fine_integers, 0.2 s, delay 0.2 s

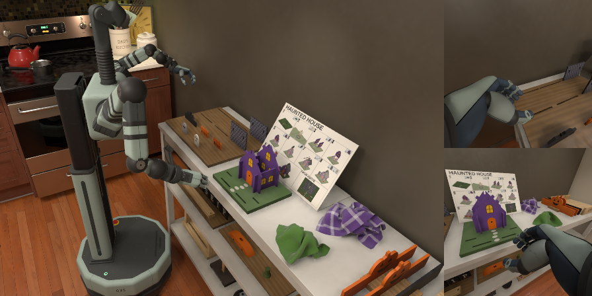R 400 -393 140, 30 64 -71, 91 -42 0, 34, tips 13 16 104, 18 62 105, 4 63 105, -10 64 103. L 404 392 202, 30 -64 -71, -91 -42 0, 35, tips 13 -16 105, 18 -63 105, 3 -63 106, -10 -63 103. Base. Camera 335 -1421 943, 12 83 -54, 99 -13 3
39967,-39253,14036,-21730,-13835,-8971,3375,1298,1629,10389,1815,6243,10496,372,6285,10472,-1038,6352,10255,40384,39236,20199,21720,-13793,8982,3451,1277,-1572,10505,1781,-6284,10546,334,-6283,10560,-1035,-6339,10250,0,0,0

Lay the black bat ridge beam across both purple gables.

39907,-39221,14065,-21718,-13829,-8986,3382,1224,1705,10414,1818,6235,10496,374,6343,10468,-1041,6407,10251,40329,39268,20213,21731,-13805,8984,3466,1286,-1560,10506,1805,-6322,10548,331,-6277,10563,-1037,-6322,10247,-1629,5426,13
